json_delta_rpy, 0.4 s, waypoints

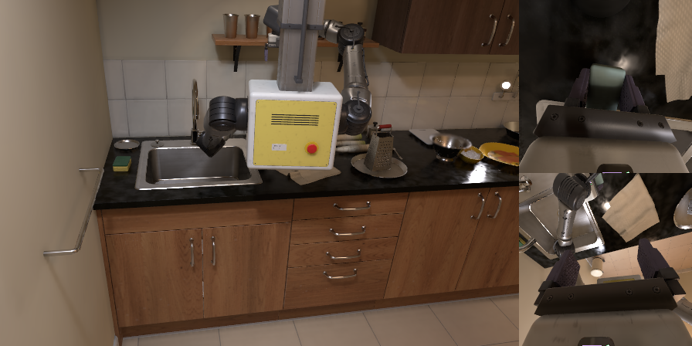R 518 6 1335, 0 0 -100, 0 -100 0, 94. L 593 35 926, 8 -41 -91, -98 -18 -1, 47. Base. Camera -1364 204 1724, 89 -7 -46, -5 -100 5

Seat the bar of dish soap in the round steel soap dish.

{"right": {"position": {"x": -0.8, "y": 0.4, "z": -0.5}}, "left": {"position": {"x": -115.5, "y": 119.1, "z": 11.4}, "rotation": {"roll": 1.3, "pitch": 0.6, "yaw": 21.2}, "grip": 0.40}}
